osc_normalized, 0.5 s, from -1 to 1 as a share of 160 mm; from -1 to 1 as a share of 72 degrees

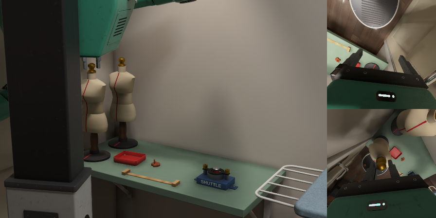R 541 101 357, -1 -1 -100, 57 -82 0, 39. L 297 136 198, 0 0 -100, 0 100 0, 110. Base. Camera -1189 -468 659, 95 16 -25, 17 -99 1

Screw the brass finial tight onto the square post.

[-0.002, 0.002, 0.001, 0.002, -0.001, 0.000, 0.40, 0.000, 0.000, 0.000, 0.000, 0.000, 0.000, -1.00, 0.000, 0.000, 0.000]
